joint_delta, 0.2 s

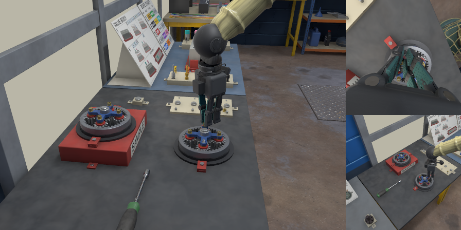R joints 148 34 17 117 -55 -54 169, 639 -307 74, -5 -6 -100, -77 64 0, 9. Torso joints 560. Base. Camera 456 475 509, 32 -82 -47, -93 -36 0

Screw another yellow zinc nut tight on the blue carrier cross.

R518446450500575550537491 B500500500
